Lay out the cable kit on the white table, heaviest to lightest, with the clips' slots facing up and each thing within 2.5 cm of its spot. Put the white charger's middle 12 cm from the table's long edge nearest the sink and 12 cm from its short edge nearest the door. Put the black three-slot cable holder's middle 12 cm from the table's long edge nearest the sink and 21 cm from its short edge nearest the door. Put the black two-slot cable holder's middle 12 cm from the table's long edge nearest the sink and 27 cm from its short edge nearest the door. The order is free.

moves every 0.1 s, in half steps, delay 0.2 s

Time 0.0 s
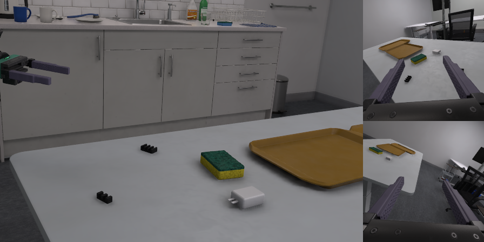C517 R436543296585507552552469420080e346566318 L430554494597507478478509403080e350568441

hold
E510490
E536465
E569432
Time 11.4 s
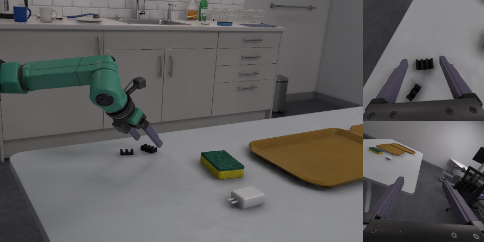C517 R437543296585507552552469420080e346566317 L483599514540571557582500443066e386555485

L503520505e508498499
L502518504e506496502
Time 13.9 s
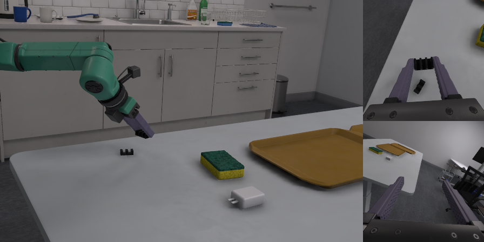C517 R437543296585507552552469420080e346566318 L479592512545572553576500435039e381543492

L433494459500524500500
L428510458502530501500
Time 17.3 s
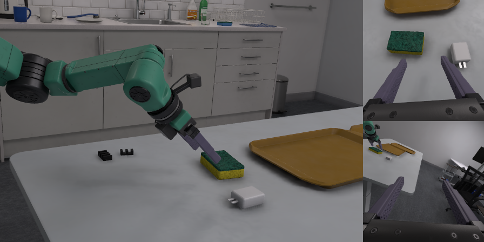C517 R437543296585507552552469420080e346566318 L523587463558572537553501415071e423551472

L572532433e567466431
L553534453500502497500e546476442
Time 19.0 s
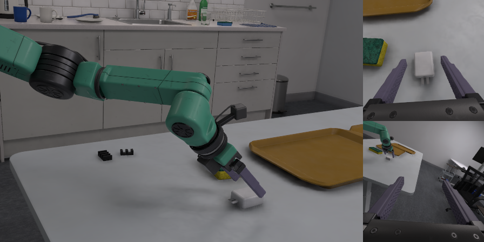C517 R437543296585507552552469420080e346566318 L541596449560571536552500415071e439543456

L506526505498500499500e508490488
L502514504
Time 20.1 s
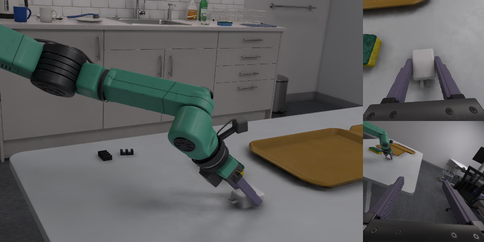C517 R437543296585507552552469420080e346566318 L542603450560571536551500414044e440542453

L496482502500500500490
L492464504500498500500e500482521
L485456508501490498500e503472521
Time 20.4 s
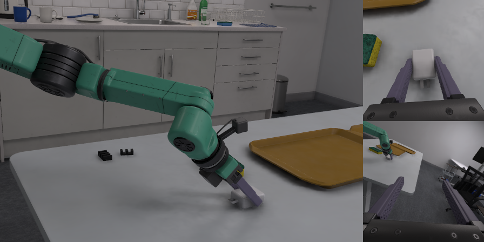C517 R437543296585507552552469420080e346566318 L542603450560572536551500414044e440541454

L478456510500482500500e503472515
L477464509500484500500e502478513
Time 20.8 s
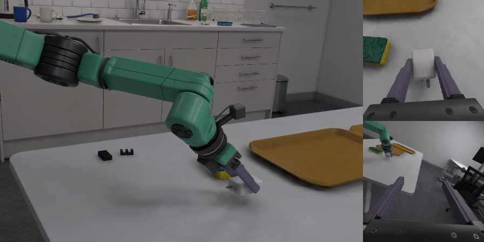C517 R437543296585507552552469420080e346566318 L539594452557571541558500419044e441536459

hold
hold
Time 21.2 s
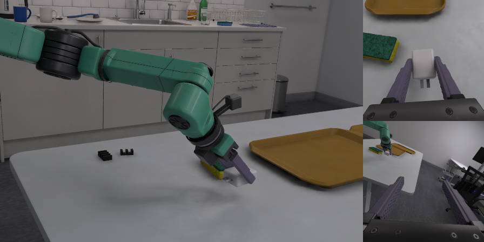C517 R437543296585507552552469420080e346566318 L537592453556571543561500421044e441535460

hold
L474494509500496500500e491492523
L446492520500494500500e479488550
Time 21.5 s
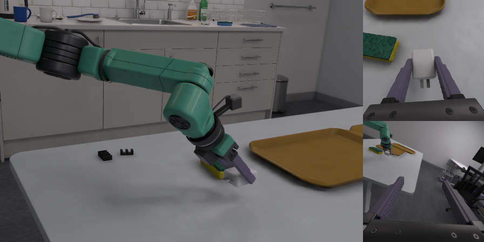C517 R437543296585507552552469420080e346566318 L537592452556571543561500421044e441535460

L419490534500490500500
L400490541499488502500
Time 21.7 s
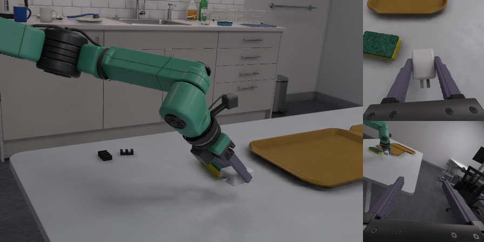C517 R437543296585507552552469420080e346566318 L532591454555571544563500422044e438534465

L390492543500486503500
L390494543500482503500
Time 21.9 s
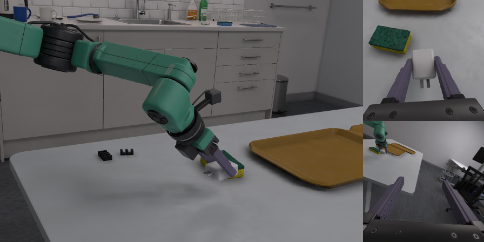C517 R437543296585507552552469420080e346566318 L522590458554571546566499425044e433533474

L390496543502480501500
L389496542502480501500
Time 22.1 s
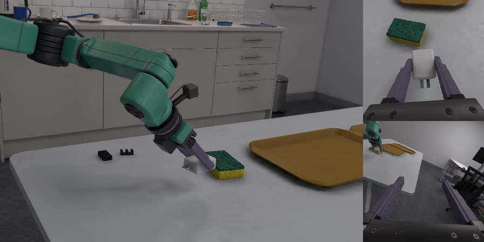C517 R436543296585507552552469420080e346566318 L510590463551571549570499428044e427532480

L387498543499480502500
L387500543499480502500
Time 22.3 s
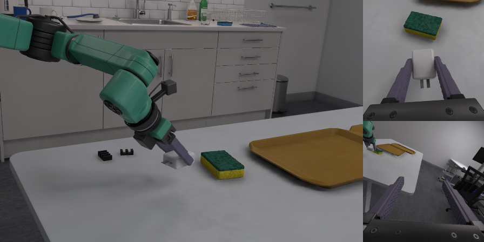C517 R437543296585507552552469420080e346566317 L499589467547571552575500433044e420530486

L387504543502480501500
L387506543502480501500
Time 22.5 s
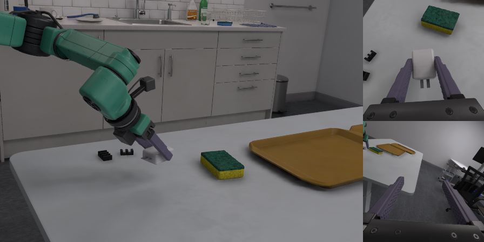C517 R437543296585507552552469420080e346566317 L487589471544571555579499439044e414528490

L389508545502480501500
L390510543502480501500
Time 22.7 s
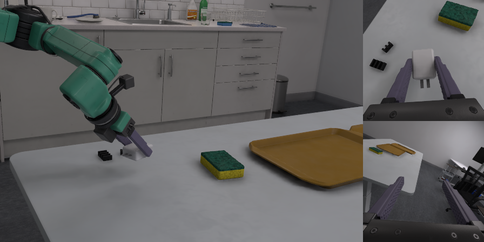C517 R437543296585507552552469420080e346566317 L475590476540571558583499444044e407525494

L390516540499482502500
L391522539499484502500
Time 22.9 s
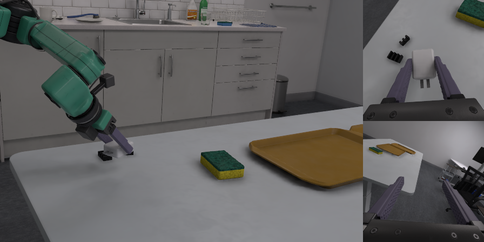C517 R437543296585507552552469420080e346566317 L463591481535571561587500450044e400521496

L400532538502486501500
L415540533502488501500
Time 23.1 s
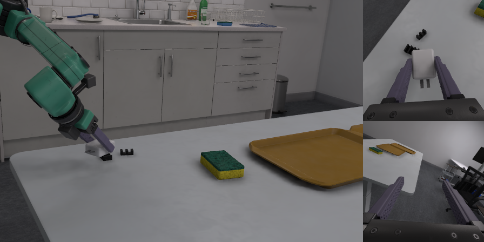C517 R437543296585507552552469420080e346566317 L452594485532571562589499455044e393517498

L444540520
L471534510
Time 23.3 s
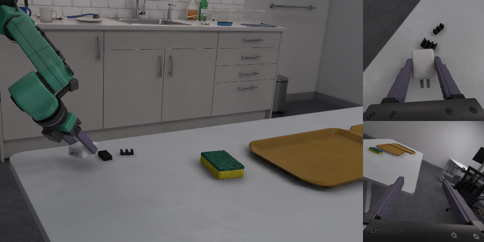C517 R436543296585507552552469420080e346566317 L442598488529571564591500459044e389514498

L489520504
L497508500500500500515
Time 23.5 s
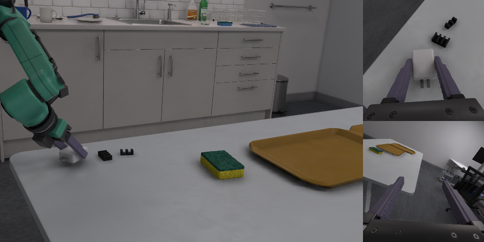C517 R436543296585507552552469420080e346566317 L439602490528571564591500460044e389515498

hold
hold
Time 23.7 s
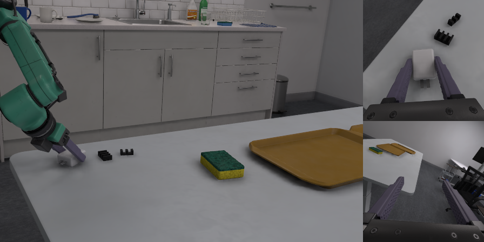C517 R437543296585507552552469420080e346566317 L438603490528571564592500460044e390515498

hold
hold
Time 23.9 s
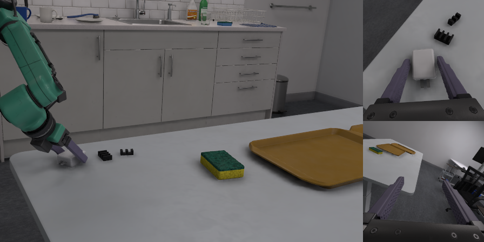C517 R436543296585507552552469420080e346566317 L438603490528571564591500460059e390515498

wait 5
L497476500
L495452503500498500500
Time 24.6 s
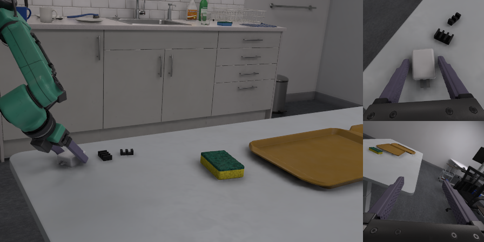C517 R436543296585507552552469420080e346566317 L438603490528571564591500460059e390515498

L487438515500494500500
L478436529500488500500
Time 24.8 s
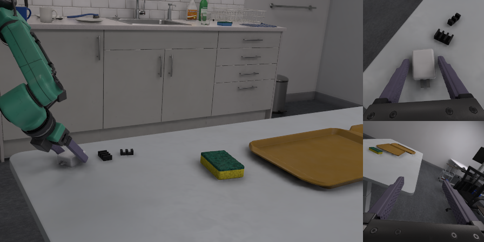C517 R437543296585507552552469420080e346566317 L438600490528571564592500460059e387512498

L472438542500484500521e448436484
L464442561500476500500e444428476
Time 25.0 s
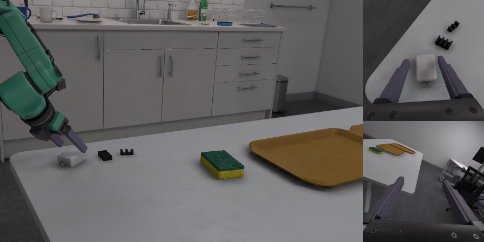C517 R437543296585507552552469420080e346566318 L436593492526571565593500462059e381506497

L455446578500470500500
L452456588500468500500
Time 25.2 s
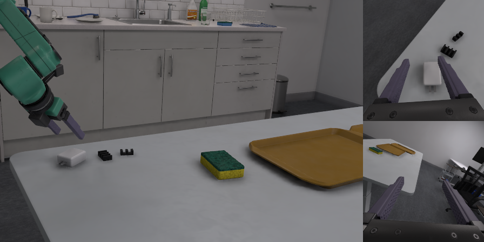C517 R436543296585507552552469420080e346566318 L433587497522571566595500469079e375499494

L451466592500468500500
L452476591500470500500
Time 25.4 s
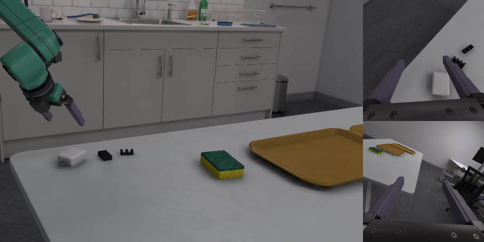C517 R436543296585507552552469420080e346566318 L428581506514572568598500480080e368493491

L458482580502474501500
L470488561502482501500
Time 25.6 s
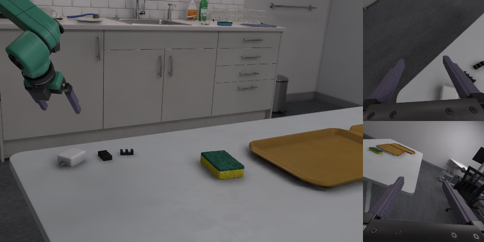C517 R436543296585507552552469420080e346566317 L423578516506572570600500492080e364490488

L481492539500490500500
L491496516
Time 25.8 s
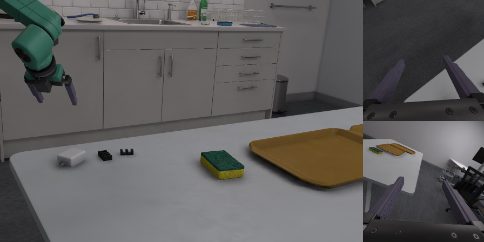C517 R436543296585507552552469420080e346566317 L419576524499571570600500501080e363488486

hold
hold
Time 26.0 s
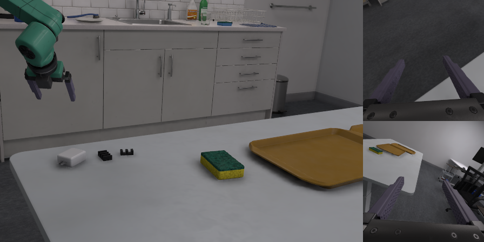C517 R436543296585507552552469420080e346566317 L417576528497572570600500504080e362488486

hold
hold
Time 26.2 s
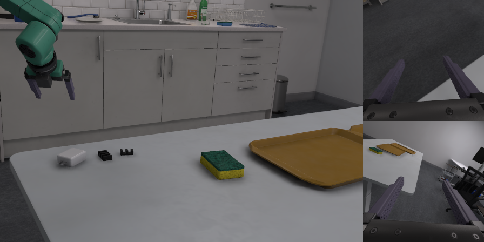C517 R436543296585507552552469420080e346566317 L417576528497572570600500504080e362488486

hold
hold
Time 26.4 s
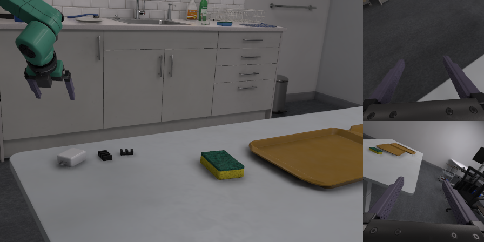C517 R436543296585507552552469420080e346566317 L417576528497572570600500504080e362488486

hold
hold
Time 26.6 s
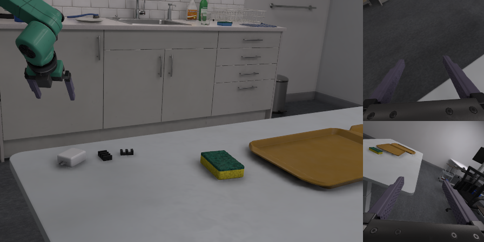C517 R436543296585507552552469420080e346566317 L417576528497572570600500504080e362488486

hold
hold
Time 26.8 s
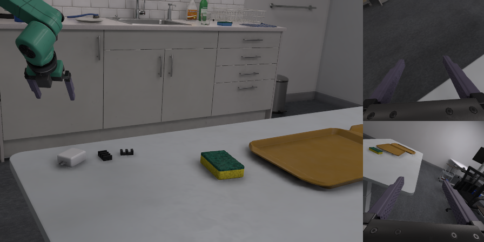C517 R436543296585507552552469420080e346566317 L417576527497572570600500504080e362488486

hold
L500500500
done
